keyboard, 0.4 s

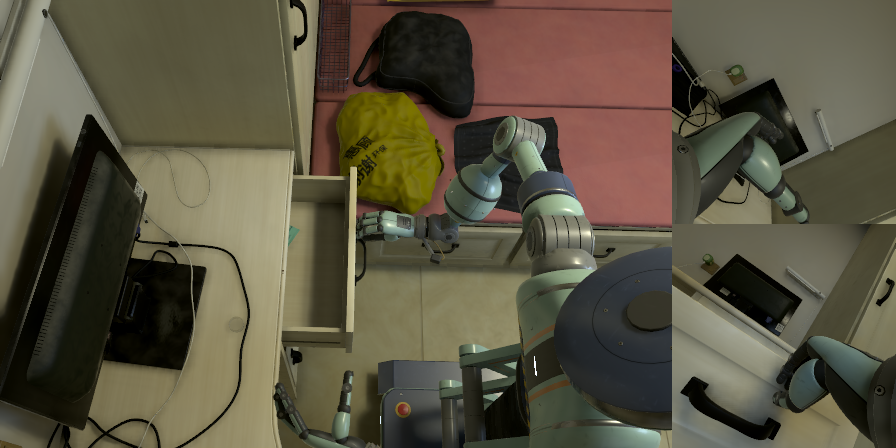R 67 1555 721, -76 64 4, -64 -76 6, 11, tips 15 33 125, 21 60 125, 4 58 125, -13 61 121. L -41 1101 235, -18 -17 97, 98 -5 17, 96, tips 15 12 123, 21 -106 124, 4 -106 125, -13 -107 122. Camera 2237, 0 90 44, 100 0 0

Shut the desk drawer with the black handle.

R> a86 f1 w2 z3 middle 0 2 0
